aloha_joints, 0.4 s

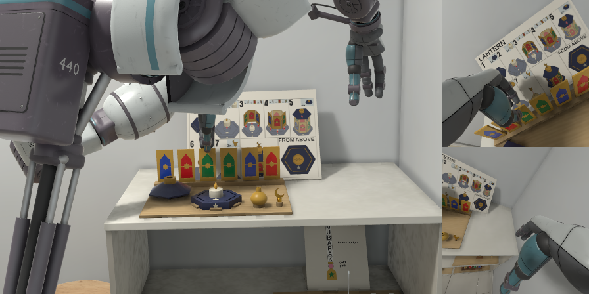R joints -10 135 24 124 72 -40 78, 664 -258 328, 0 0 -100, 100 0 0, 119, tips 21 -14 152, 30 130 154, 6 130 154. L joints 64 32 -36 97 12 -91 57, 837 262 138, 9 4 -100, -88 -47 -10, 17, tips 22 -39 153, 30 -76 154, 6 -77 154. Torso joints 487. Base. Camera -665 -644 513, 85 49 -21, 49 -87 -4
[1.115, 0.558, -0.628, 1.691, 0.216, -1.584, 0.998, 0.14, 0.022, -0.039, 0.153, 0.030, -0.076, 0.154, 0.006, -0.077, 0.154, -0.167, 2.350, 0.413, 2.159, 1.249, -0.700, 1.360, 1.00, 0.021, -0.014, 0.152, 0.030, 0.130, 0.154, 0.006, 0.130, 0.154, 0.487, 0.000, 0.000, 0.000]

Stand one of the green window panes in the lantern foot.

[1.103, 0.562, -0.645, 1.671, 0.218, -1.554, 1.005, 0.06, 0.022, -0.044, 0.153, 0.030, -0.071, 0.154, 0.006, -0.070, 0.154, -0.169, 2.350, 0.413, 2.159, 1.248, -0.699, 1.360, 1.00, 0.021, -0.014, 0.152, 0.030, 0.130, 0.154, 0.006, 0.130, 0.155, 0.487, 0.000, 0.000, 0.000]
